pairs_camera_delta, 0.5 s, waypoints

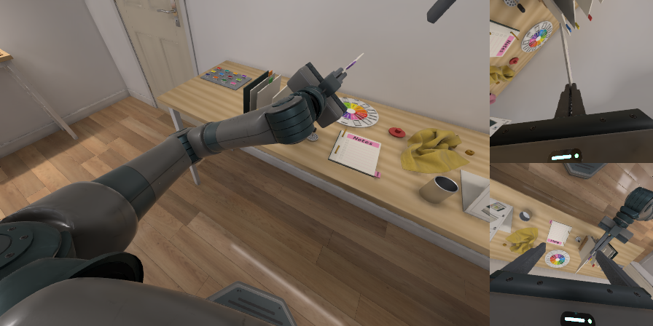R 349 -202 272, -8 38 92, -94 -34 5, 128. L 241 -224 482, 61 -57 54, -65 -76 -7, 3. Base. Head 19 49. Camera 510, 0 -65 -76

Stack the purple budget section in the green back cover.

R: position x=+0 y=+0 z=+0 | L: position x=+138 y=+167 z=+41 rotation rx=+20.0 ry=-21.4 rz=+23.6 grip=-3 | base forward=+0 left=+0 turn_left=+0.0
